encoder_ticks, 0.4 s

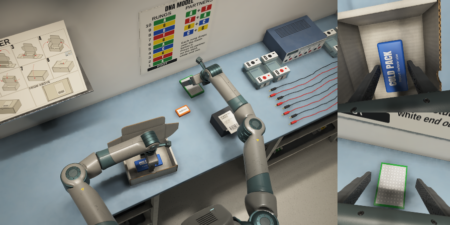R joints 85 26 -78 38 79 -60 0, 944 -330 68, 52 11 -85, 20 -98 0, 112. L joints 86 22 -90 104 82 -89 -7, 575 38 20, 6 0 -100, -100 -1 -6, 67. Torso joints 620. Base. Camera -129 261 1685, 48 -21 -85, -32 -94 5
3012,2340,1159,2485,2950,1367,2052,112,3028,2296,1022,3236,2986,1037,1973,67,620,0,0,2048

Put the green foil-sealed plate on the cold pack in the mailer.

2967,2330,1170,2466,2939,1408,2036,112,3093,2303,1073,3260,3066,980,1988,73,620,0,0,2048
